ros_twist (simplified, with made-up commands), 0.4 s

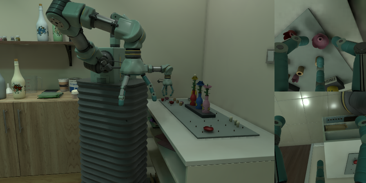R 388 -426 280, 0 0 -100, 0 100 0, 142, tips 0 -82 147, 71 41 147, -71 41 147. L 111 725 63, 0 0 -100, -50 87 0, 54, tips 0 35 147, 30 -17 146, -31 -17 147. Base. Camera 766 -1101 451, -46 87 -19, 88 47 1

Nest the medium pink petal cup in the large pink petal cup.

right_twist: {linear: {x: 0.000, y: 0.000, z: 0.000}, angular: {x: 0.00, y: 0.00, z: 0.00}}
right_gripper: {position: 0.142}
right_thumb: {thumb_x: 0.000, thumb_y: 0.000, thumb_z: 0.000}
right_index: {index_x: 0.000, index_y: 0.000, index_z: 0.000}
right_middle: {middle_x: 0.000, middle_y: 0.000, middle_z: 0.000}
left_twist: {linear: {x: 0.000, y: 0.000, z: -0.046}, angular: {x: 0.00, y: 0.00, z: 0.00}}
left_gripper: {position: 0.054}
left_thumb: {thumb_x: 0.000, thumb_y: 0.000, thumb_z: 0.000}
left_index: {index_x: 0.000, index_y: 0.000, index_z: 0.000}
left_middle: {middle_x: 0.000, middle_y: 0.000, middle_z: 0.000}
cmd_vel: {linear: {x: 0.000, y: 0.000}, angular: {z: 0.000}}
